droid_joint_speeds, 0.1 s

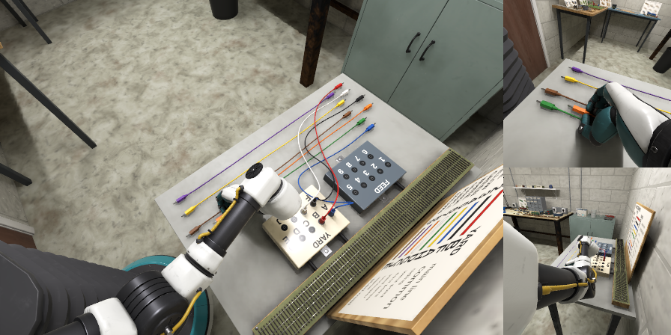R joints 32 21 60 62 -105 -59, 443 -274 -4, -42 20 -89, 42 91 0, 1, tips 19 34 106, 18 57 108, 7 44 74, -10 40 66, -21 39 59. Torso joints 428. Base. Camera 292 -470 694, 40 25 -88, 45 -89 -5

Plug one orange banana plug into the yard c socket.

[0.00, 0.00, 0.00, 0.00, 0.00, 0.00, 0.98, 0.000, 0.000, 0.000, 0.000, 0.000, 0.000, 0.000, 0.000, 0.000, 0.000, 0.000, 0.000, 0.000, 0.000, 0.000, 0.000, 0.000, 0.000, 0.00]
